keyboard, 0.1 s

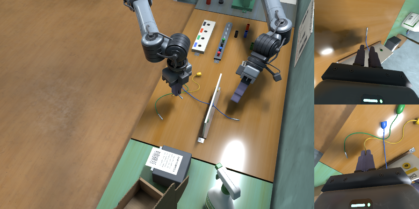R 47 820 692, 0 100 -1, 81 0 59, 3. L 261 826 656, -46 71 -53, -28 -69 -67, 16. Camera 888, -2 79 61, 100 3 0

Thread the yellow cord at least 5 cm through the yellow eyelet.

R> d13 r1 w7 q4 x3 L> a9 f3 w10 k2 e2 j3
